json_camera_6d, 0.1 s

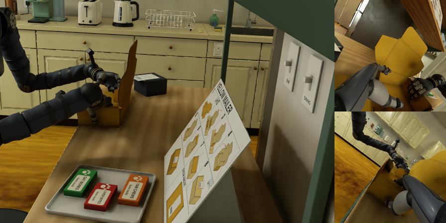R -257 26 1406, -5 76 65, 4 -65 76, 16, tips 15 35 122, 21 66 126, 4 66 125, -12 66 121, -27 66 109. L -242 -98 1579, -1 56 -83, -100 6 5, 86, tips 20 1 126, 24 -101 126, 8 -100 126, -10 -41 65, -21 -39 59. Base. Camera 1425, 5 -93 -35
{"right": {"position": [-0.257, 0.026, 1.406], "rotation": [-0.998, -0.061, -0.001, 0.039, -0.651, 0.758], "gripper": 0.016, "thumb": [0.015, 0.035, 0.122], "index": [0.021, 0.066, 0.126], "middle": [0.004, 0.066, 0.125], "ring": [-0.012, 0.066, 0.121], "little": [-0.027, 0.066, 0.109]}, "left": {"position": [-0.242, -0.098, 1.579], "rotation": [-0.077, -0.828, -0.555, -0.997, 0.059, 0.051], "gripper": 0.086, "thumb": [0.020, 0.001, 0.126], "index": [0.024, -0.101, 0.126], "middle": [0.008, -0.100, 0.126], "ring": [-0.010, -0.041, 0.065], "little": [-0.021, -0.039, 0.059]}, "base": [0.000, 0.000, 0.000]}

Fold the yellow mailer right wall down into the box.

{"right": {"position": [-0.256, 0.025, 1.405], "rotation": [-0.998, -0.062, 0.010, 0.049, -0.660, 0.749], "gripper": 0.002, "thumb": [0.017, 0.061, 0.110], "index": [0.021, 0.044, 0.118], "middle": [0.004, 0.058, 0.122], "ring": [-0.011, 0.060, 0.119], "little": [-0.027, 0.061, 0.108]}, "left": {"position": [-0.242, -0.110, 1.581], "rotation": [-0.067, -0.831, -0.553, -0.998, 0.045, 0.055], "gripper": 0.096, "thumb": [0.012, 0.020, 0.120], "index": [0.024, -0.105, 0.124], "middle": [0.006, -0.107, 0.125], "ring": [-0.010, -0.041, 0.066], "little": [-0.021, -0.039, 0.060]}, "base": [0.000, 0.000, 0.000]}
